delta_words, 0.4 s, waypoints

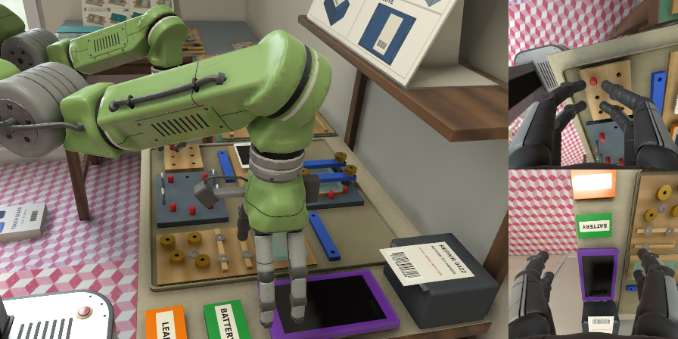R 37 392 403, 0 100 0, -21 0 98, 126, tips 18 -74 147, 18 74 147, -18 74 147, -18 -74 147. L -170 464 870, 0 100 0, 100 0 -3, 21, tips 19 19 146, 18 -19 147, -18 -18 147, -18 18 146. Base. Camera 512, 3 52 85, 100 -5 0

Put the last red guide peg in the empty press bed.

R right 0 tipaway 0 L down 11 away 1 tipaway 1 close 7t500496498i500507498m500507498r500494497 B500500500
